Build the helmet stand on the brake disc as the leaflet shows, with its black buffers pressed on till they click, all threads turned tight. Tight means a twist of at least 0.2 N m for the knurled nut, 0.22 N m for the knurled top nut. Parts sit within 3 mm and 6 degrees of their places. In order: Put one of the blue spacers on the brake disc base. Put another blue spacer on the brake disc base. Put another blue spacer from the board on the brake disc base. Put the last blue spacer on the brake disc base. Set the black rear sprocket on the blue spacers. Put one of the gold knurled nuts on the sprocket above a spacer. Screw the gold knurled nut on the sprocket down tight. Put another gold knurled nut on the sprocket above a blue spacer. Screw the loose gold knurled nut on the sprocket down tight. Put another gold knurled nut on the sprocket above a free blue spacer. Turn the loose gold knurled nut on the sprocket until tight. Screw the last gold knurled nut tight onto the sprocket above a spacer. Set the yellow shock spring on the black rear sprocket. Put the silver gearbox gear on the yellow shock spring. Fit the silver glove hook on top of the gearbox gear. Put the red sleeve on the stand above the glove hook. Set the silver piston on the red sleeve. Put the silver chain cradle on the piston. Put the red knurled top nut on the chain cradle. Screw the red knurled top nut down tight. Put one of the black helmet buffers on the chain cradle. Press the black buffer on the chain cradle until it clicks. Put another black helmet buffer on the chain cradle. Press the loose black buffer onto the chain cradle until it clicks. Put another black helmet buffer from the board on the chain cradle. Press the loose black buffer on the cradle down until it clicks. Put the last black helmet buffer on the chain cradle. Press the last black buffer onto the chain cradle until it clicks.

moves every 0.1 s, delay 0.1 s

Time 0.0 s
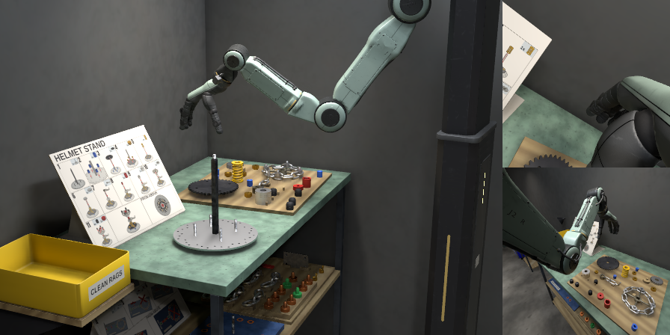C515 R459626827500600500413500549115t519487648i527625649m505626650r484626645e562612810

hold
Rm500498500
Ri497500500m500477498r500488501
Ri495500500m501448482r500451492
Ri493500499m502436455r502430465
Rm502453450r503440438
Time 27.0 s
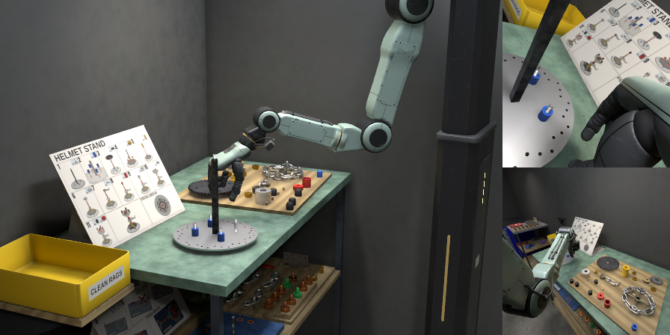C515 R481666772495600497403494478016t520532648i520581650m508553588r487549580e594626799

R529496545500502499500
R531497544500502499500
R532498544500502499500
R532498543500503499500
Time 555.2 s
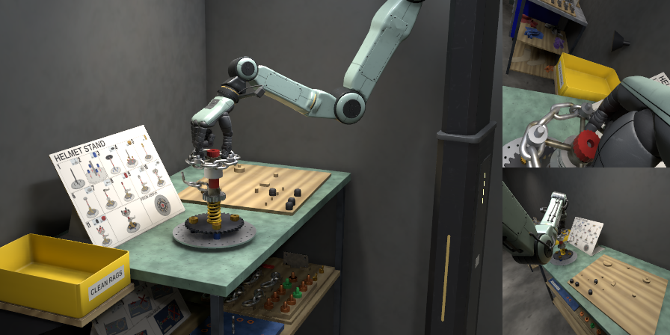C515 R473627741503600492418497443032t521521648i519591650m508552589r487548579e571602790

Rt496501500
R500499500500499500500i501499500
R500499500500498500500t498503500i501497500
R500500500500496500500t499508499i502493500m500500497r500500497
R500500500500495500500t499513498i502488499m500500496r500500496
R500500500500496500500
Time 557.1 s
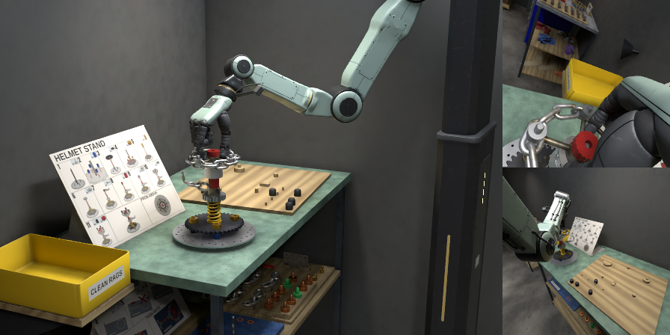C515 R473626741503600492424497435026t525526648i519589649m508552586r487549576e568601791

Rr500500501
R501501499500505500500
R501499499500512500500t494497500
R501495500501515500500m500500501
R501490501500515500500
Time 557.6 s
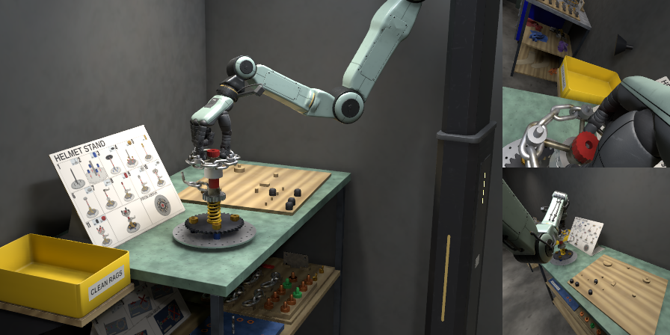C515 R473626741503600491419497442028t522524648i519589649m508552587r487549578e570602790

R501483500500514500500t499498500i500501500m500500502r500499502
R500479500500513500500
R499485500500508500500r500500502
R500495500
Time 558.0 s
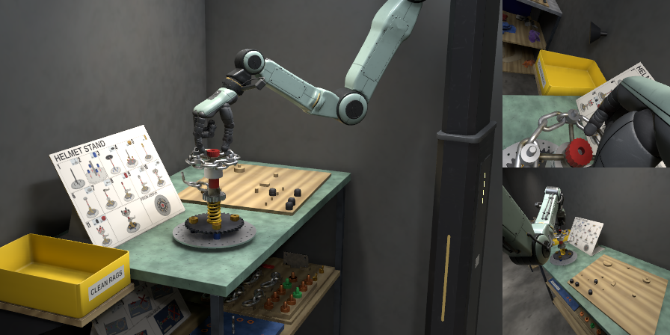C515 R473620741501600491408497461030t519522648i519590650m508552589r487548579e572602788

hold
hold
R507492513500499501500t500504500i500498500
R514486526500498502500t500505500i500496500
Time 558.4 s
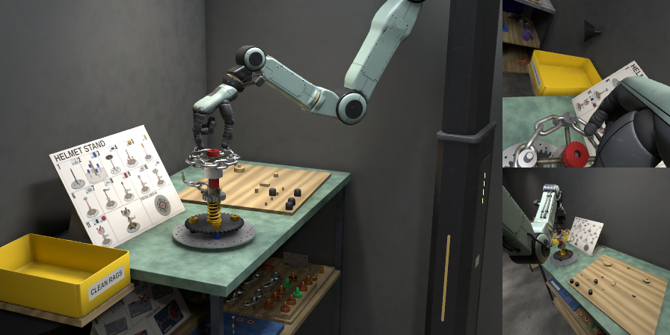C515 R473618742501600491407497463031t519522648i519591650m508552589r487549580e571602788

R521491537499497502500
R527500544499497502500t500504500i500496500
R529510544499496501500t500503500i500496500
R530518541499495500500t500503500
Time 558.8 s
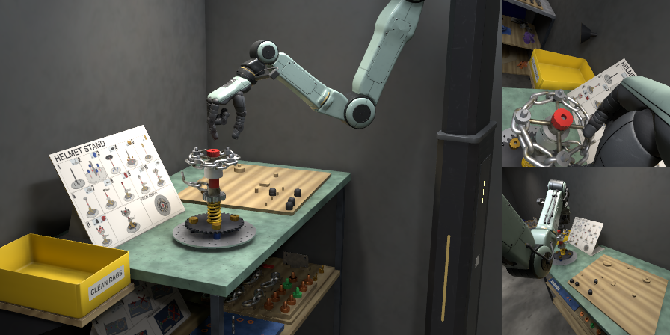C515 R483615758497599489409493459023t519527648i519586650m508552589r487549580e579606795

R531524536499495500500t500499500i500500501
R531528533499495499500t501505499i501495499r500500499
R531531531499495499500t500500501i500499500r500500499
R531533529500495499500t500501500i500497500
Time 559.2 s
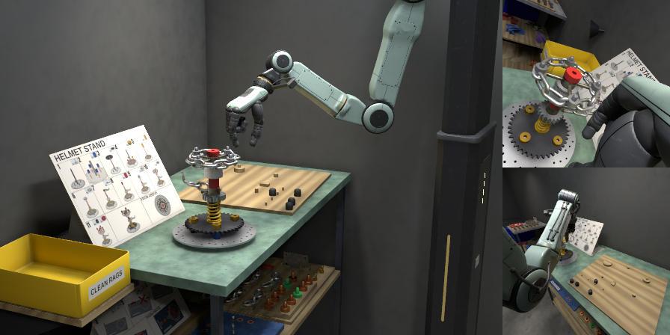C515 R496626774498599487412492452018t520530648i520583650m508552589r487549580e596612803

R530535527500495499500t500509498i501490498m500500498r500500498
R530536525500495499500t500501500i500500501m499500501r500500501
R530536524499495498500t500498500i500502500
R530536524499494498500t500495501i499505501
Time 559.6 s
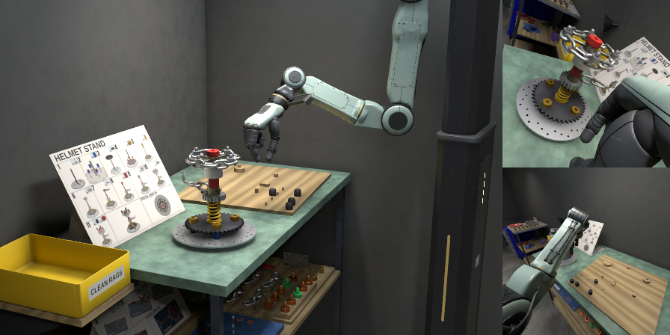C515 R510642785500599486416492446013t520534648i521579650m508552589r487549579e612614805

R530536525500494498500
R530536525500495497500
R529537524499495497500
R527537523499495497500
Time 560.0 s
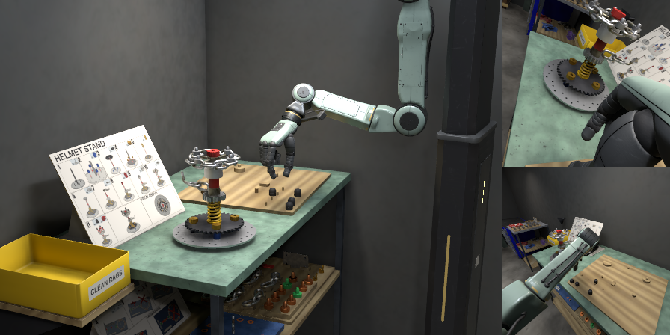C515 R523657796504599484421493439018t520530648i520582650m508552590r487549580e623614803

R520534517500497497500
R512528511500498498500
R506516505
R501505502
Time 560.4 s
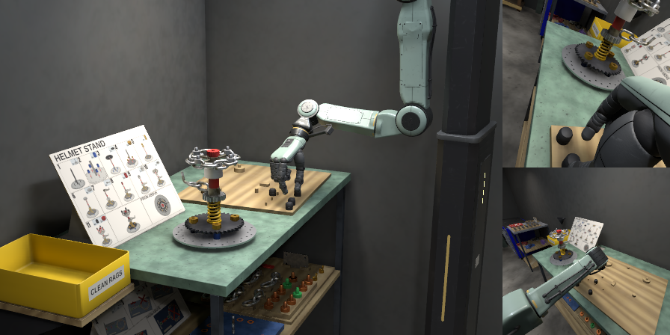C515 R532671803508598483424495436018t520530649i520582650m508552590r487549580e625614801

R500500500
hold
R500501500
R499508500501500500500
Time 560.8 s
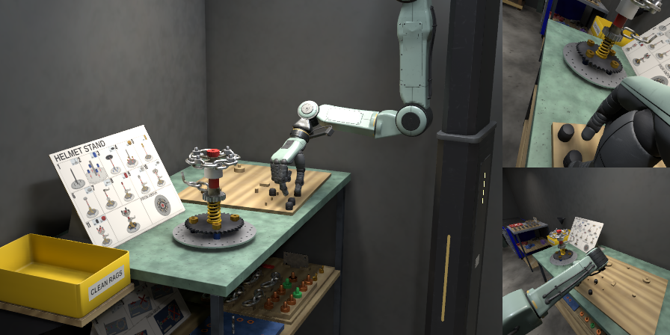C515 R532672803508598484424495436018t520530649i520582650m508552590r487549580e625614801

R499515500t500502500i500499500
R500517500t500505500i500495500
R500515500
R500509500t500504500i501495500
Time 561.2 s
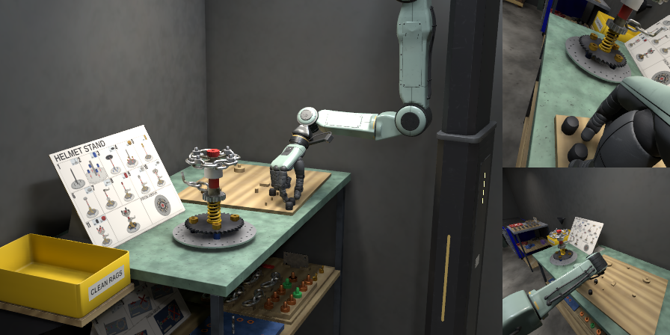C515 R531678803508598484424496435014t520533649i520579650m508552590r487549580e625614801

Rt500504500i501495500
Ri501495500
Rt500501499i500498499
R500498500t501507498i501493498m500500498r500500498
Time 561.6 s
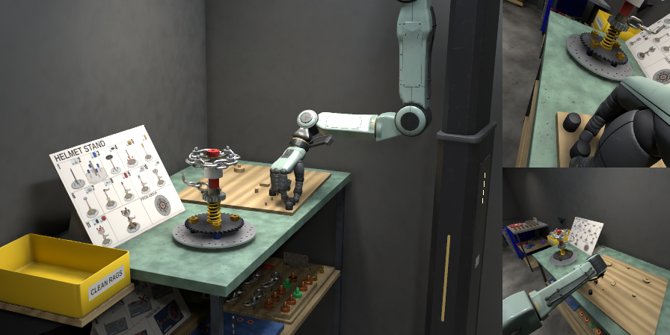C515 R531679803508598484424496436009t520535649i521576651m507552590r487549580e625614801

R500487500t501513496i501488496m501500496r500500496
R499474497t501515496i502486496
R493466488m500500496r500500496
R488463478m500500496r500500497
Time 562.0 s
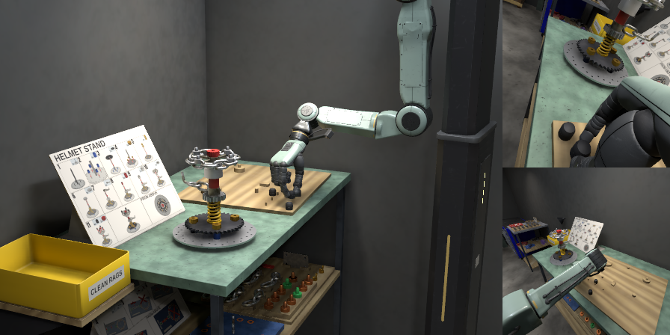C515 R531671802507599485424496436008t519537648i521574650m508552586r487549576e625614801

R484463471m500500496r500500497
R481465468t502514496m500500496r500500497
R480467467
R481467467m500500496r500501497
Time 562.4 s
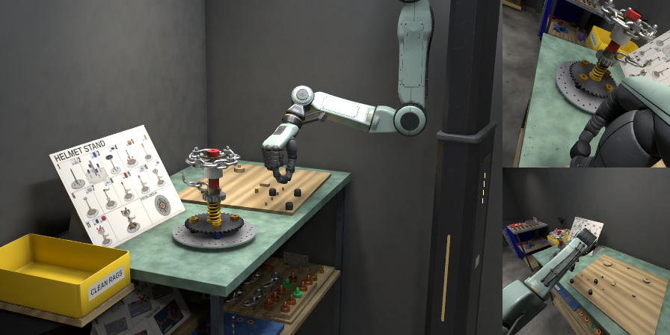C515 R523655789508599485424496436008t519537648i521574650m508553581r487549572e623614803

R481466467
R481467466m500500497r500501497
R481468466m500501498r500501498
R481467466
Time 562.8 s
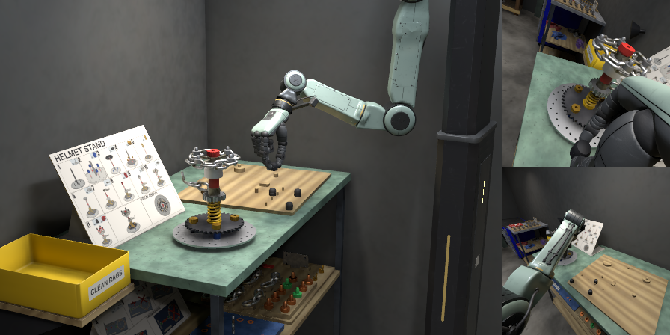C515 R515641774508599485424496436008t519537648i521574650m508553577r487550569e613614804

R480468466m500501499r500502499
R479469466
R479470465
R477471464
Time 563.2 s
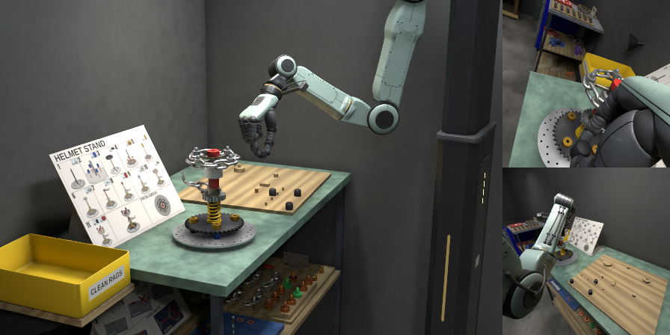C515 R506627759508599485424496436008t519537648i521574650m508554576r487552568e599612802

R475474464499499501500
R473476464
R472480464499500500500
R471484465
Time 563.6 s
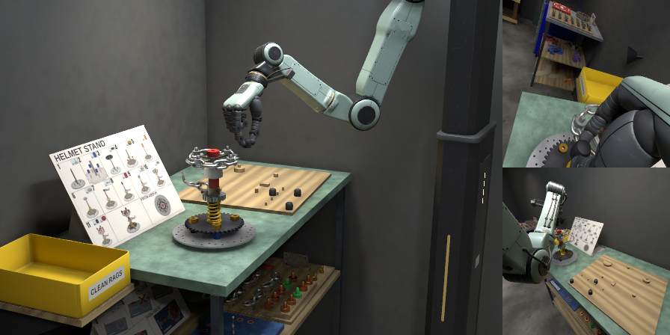C515 R495616743508598485424496435008t519537648i521574650m508554576r487552568e583608795

R476496472500500500500t503514497
R483506481
R492507491
hold
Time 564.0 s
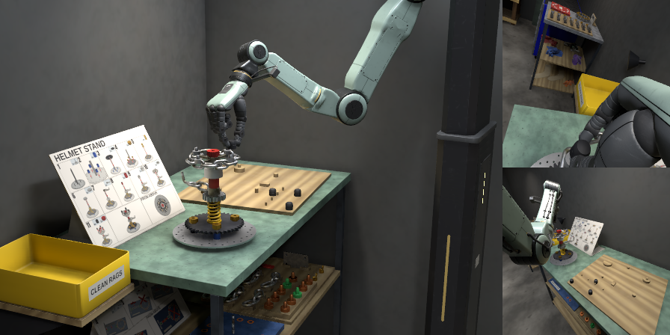C515 R486615732509598485424497435008t520537648i521574650m508554576r487552568e572602789

hold
hold
hold
R499505500
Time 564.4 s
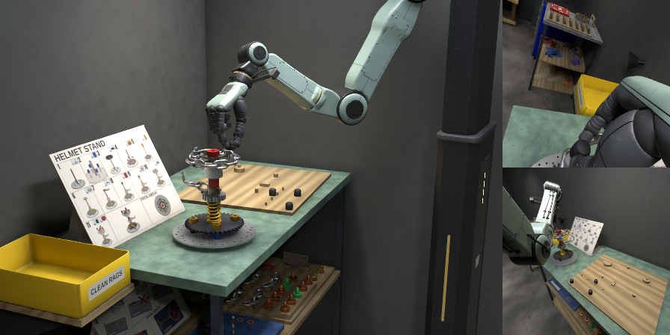C515 R486615732508598485424496435008t520537649i521574650m508554576r487552568e572602789

R499510501t502511497i501490497
R500513501t500504499i500496499
R501512501t500499500i500501500
R501507500
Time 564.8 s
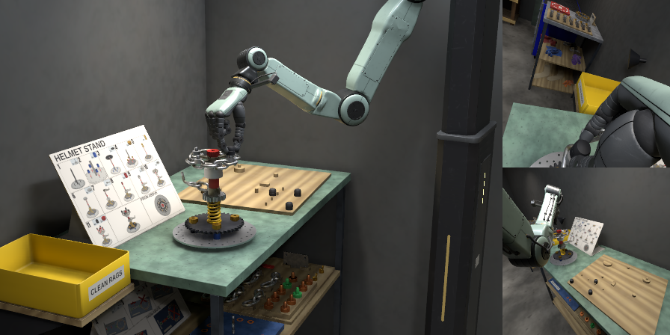C515 R485619732508598485424496435009t520536649i521575650m508554576r487552568e573603789

R501501500t500499500
R500493500t500499500i500500499
R500488500t500497500i500502500
R500491500
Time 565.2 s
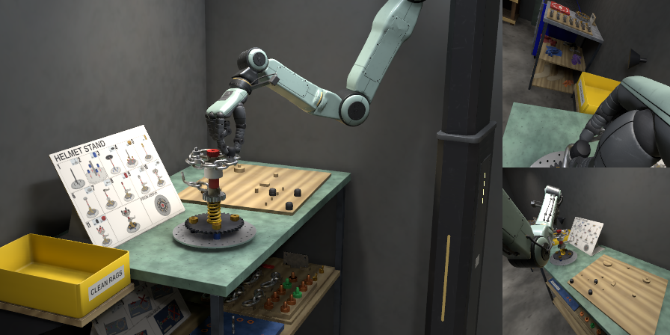C515 R485619732508598484424496435012t520535649i521577650m508554576r487552568e574603789

R500497500i500502500m500500501r500500501
Rm500499506r500498505
Ri499501500m500500507r500497508
R500499500t500502500i499499500m500499512r500497511
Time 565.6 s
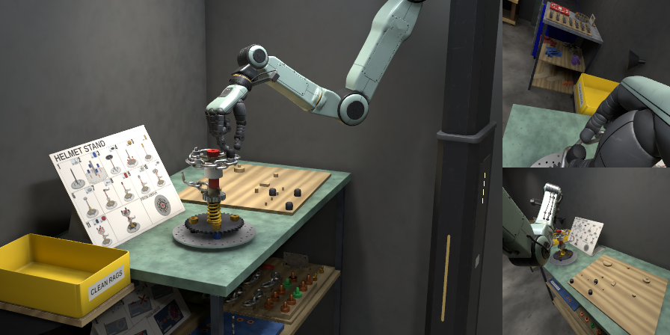C515 R485617732508598484424496435014t520533649i521579650m508553580r487551571e573602789

R502495500502500505500t500505500i500497500
R503491499503501509500i501496500
R503493499502501507500t500504500i501496500r500500501
R501497500501500503500t500504500i500496500
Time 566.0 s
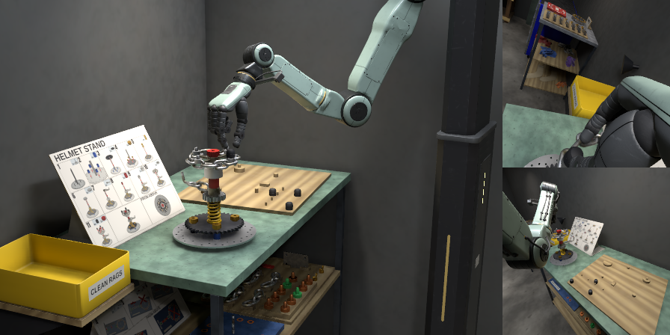C515 R486615732500599487424492435008t520537649i521576650m508552590r487548580e575604789

Rt500504500i500496500
Rt500504500i500496500
Rt499504500i500496500
Rt499504500i500496500
